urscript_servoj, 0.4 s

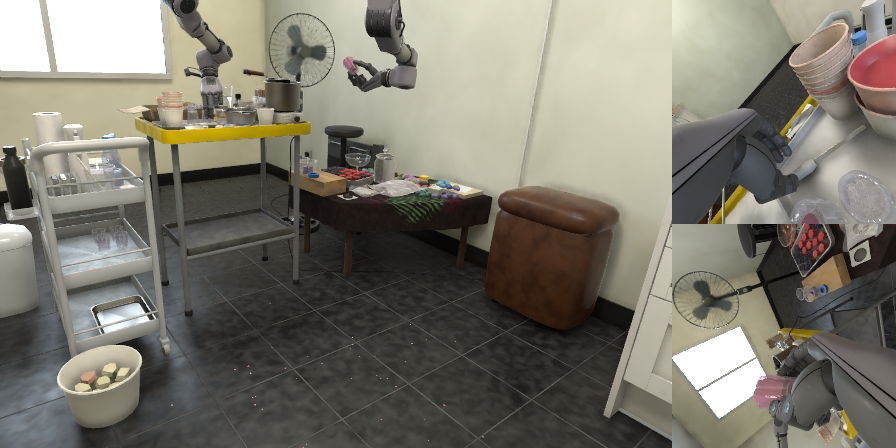R joints 9 -1 67 89 -79 52, 440 2 986, -10 85 51, 43 50 -75, 31, tips 15 24 124, 23 70 125, 5 71 125, -12 43 55, -28 40 51. L joints -17 34 78 57 -94 -151, 144 460 800, 2 -2 -100, 75 66 0, 25, tips 15 -27 124, 22 -67 125, 5 -66 125, -11 -40 66, -27 -38 59. Torso joints 637. Base. Camera -1210 -704 1009, 85 39 -34, 43 -90 4
servoj([0.1595, -0.0174, 1.1680, 1.5510, -1.3803, 0.9051]) # right
rq_move(172) # right
set_thumb([0.015, 0.024, 0.124]) # right
set_index([0.023, 0.070, 0.125]) # right
set_middle([0.005, 0.071, 0.125]) # right
set_ring([-0.012, 0.043, 0.055]) # right
set_little([-0.028, 0.040, 0.051]) # right
servoj([-0.2966, 0.5861, 1.3618, 1.0002, -1.6409, -2.6355]) # left
rq_move(190) # left
set_thumb([0.015, -0.027, 0.124]) # left
set_index([0.022, -0.067, 0.125]) # left
set_middle([0.005, -0.066, 0.125]) # left
set_ring([-0.011, -0.040, 0.066]) # left
set_little([-0.027, -0.038, 0.059]) # left
set_torso([0.637])
set_base([0.000, 0.000, 0.0000])

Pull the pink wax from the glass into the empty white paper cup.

servoj([0.1590, -0.0178, 1.1692, 1.5508, -1.3798, 0.9061]) # right
rq_move(210) # right
set_thumb([0.020, 0.062, 0.108]) # right
set_index([0.023, 0.051, 0.119]) # right
set_middle([0.004, 0.051, 0.116]) # right
servoj([-0.3570, 0.6334, 1.4962, 1.0615, -1.6615, -2.5488]) # left
set_index([0.023, -0.067, 0.125]) # left
set_middle([0.005, -0.067, 0.125]) # left
set_base([0.000, 0.000, -0.0001])
